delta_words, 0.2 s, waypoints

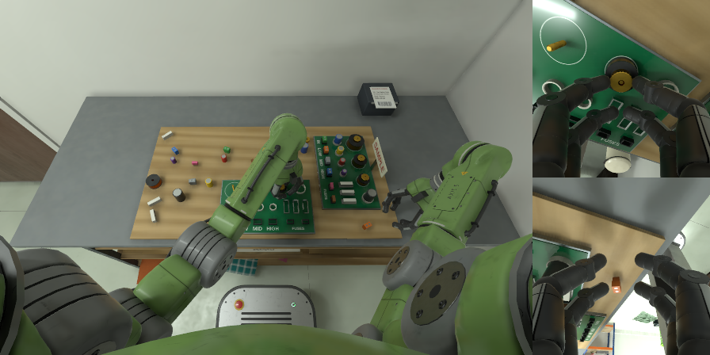R 377 666 254, -32 94 -12, 36 0 -93, 29, tips 18 -23 147, 18 22 146, -18 22 146, -18 -23 146. L 55 675 342, 3 100 -6, 89 0 46, 22, tips 19 18 146, 18 -19 146, -18 -10 143, -18 10 143. Base. Head 0 60. Camera 729, 0 87 50, 100 0 0

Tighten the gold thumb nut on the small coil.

R right 0 open 1t500500500i500500500m500500500r500500500 L right 5 away 5 ccw 27 open 4t500502500i500497500m500495501r500505501 B500500500
